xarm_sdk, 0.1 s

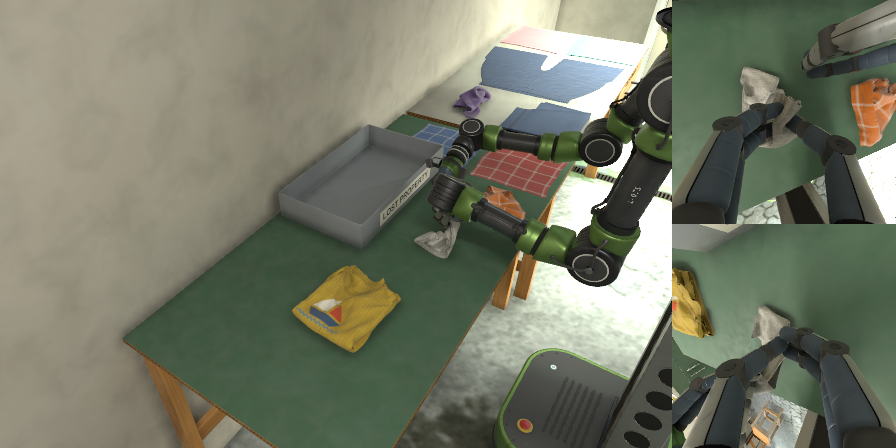R 569 26 80, 1 49 -87, -3 -87 -49, 0, tips 0 -5 145, 12 4 146, -12 5 146. L 508 88 105, 30 -31 -90, -28 -93 23, 0, tips 0 8 145, 12 -8 146, -12 -8 146. Base. Camera 53 1164 1004, 49 -61 -62, -80 -59 -4
right.set_servo_cartesian([569.4, 26.1, 80.4, -150.4, 0.2, -2.0])
right.set_gripper_position(0)
right.move_thumb(0.0, -4.7, 144.7)
right.move_index(11.5, 3.7, 146.4)
right.move_middle(-11.5, 4.9, 145.9)
left.set_servo_cartesian([508.4, 87.8, 105.2, 165.6, -21.5, -11.6])
left.set_gripper_position(0)
left.move_thumb(0.0, 7.9, 144.8)
left.move_index(11.5, -8.1, 146.3)
left.move_middle(-11.5, -8.4, 146.2)
base.move(0.0, 0.0, 0.0)

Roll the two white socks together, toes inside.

right.set_servo_cartesian([568.0, 53.0, 65.1, -151.2, 0.1, -2.0])
right.move_thumb(0.0, -2.5, 143.7)
right.move_index(11.5, 0.9, 145.2)
right.move_middle(-11.5, 3.5, 146.0)
left.set_servo_cartesian([502.7, 92.9, 103.9, 164.2, -21.5, -11.2])
left.set_gripper_position(1)
left.move_thumb(0.0, -4.4, 139.3)
left.move_index(11.5, 1.8, 142.4)
left.move_middle(-11.5, 0.7, 142.6)
